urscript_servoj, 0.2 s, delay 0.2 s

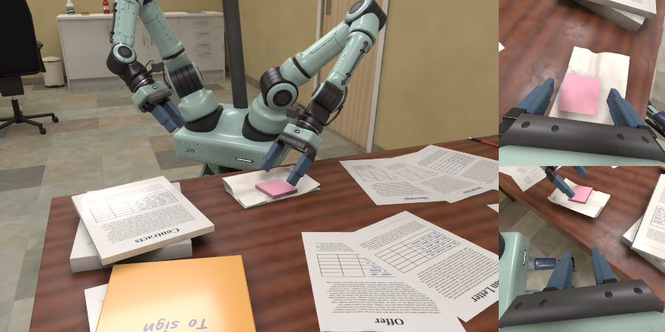R joints -38 8 -23 121 37 45 72, 262 15 137, -3 69 -72, 100 5 0, 35. L joints 126 33 102 136 -20 14 125, 259 313 50, 58 -33 -75, -49 -87 0, 94. Torso joints 213. Camera 1157 664 472, -83 -40 -39, -43 90 0
servoj([-0.6562, 0.1443, -0.4016, 2.1168, 0.6375, 0.7811, 1.2632]) # right
rq_move(159) # right
servoj([2.2062, 0.5821, 1.7845, 2.3789, -0.3567, 0.2425, 2.1824]) # left
rq_move(0) # left
set_torso([0.213])

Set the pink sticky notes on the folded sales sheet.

servoj([-0.6565, 0.1433, -0.4019, 2.1159, 0.6362, 0.7822, 1.2647]) # right
servoj([2.2630, 0.8895, 2.0608, 2.2217, -0.6978, 0.6689, 2.5023]) # left
